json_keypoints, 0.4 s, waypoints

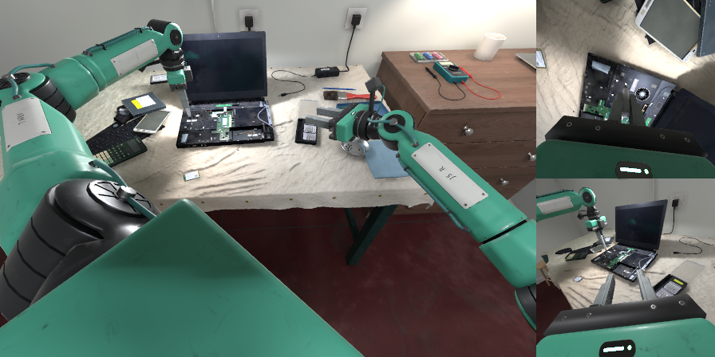R 609 333 188, -1 97 -26, 100 0 0, 40. L 472 757 111, 0 -2 -100, 55 83 -2, 12. Camera 113 56 578, 48 44 -76, 67 -74 0
{"right": {"points": [609.9, 217.1, 219.6, 579.0, 332.8, 188.4, 639.5, 333.1, 188.2]}, "left": {"points": [471.7, 760.2, 231.2, 480.7, 770.7, 110.9, 463.2, 744.2, 111.5]}}

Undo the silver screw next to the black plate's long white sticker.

{"right": {"points": [609.6, 217.1, 219.9, 578.7, 332.9, 188.8, 639.1, 333.2, 188.5]}, "left": {"points": [472.9, 760.9, 232.5, 483.4, 758.6, 112.6, 463.0, 758.7, 112.5]}}
